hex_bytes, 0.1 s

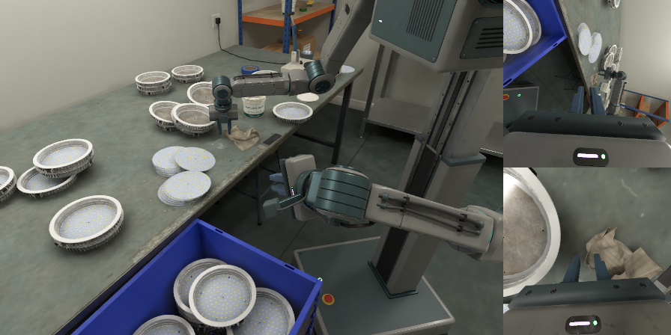R -115 633 1120, -2 98 21, 100 0 8, 26. L 51 409 504, -39 51 77, -20 -86 47, 12. Camera 1412, 0 59 81, 100 1 0

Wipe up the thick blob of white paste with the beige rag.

800800800800800800CD2800800800800800800E31
